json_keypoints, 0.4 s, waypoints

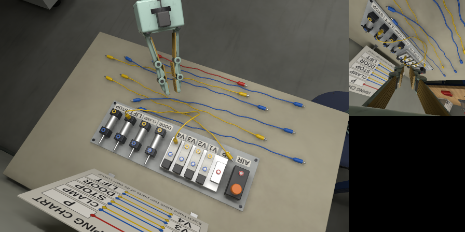R 850 519 215, -41 60 -69, -72 -67 -16, 21. Camera 647 814 839, 22 -31 -92, -90 -42 -8
{"arm": {"points": [899.2, 447.0, 297.1, 864.6, 532.7, 218.0, 835.2, 505.3, 211.6]}}

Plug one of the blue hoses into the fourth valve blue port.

{"arm": {"points": [792.3, 434.4, 306.7, 738.0, 505.1, 223.8, 715.5, 471.6, 219.8]}}
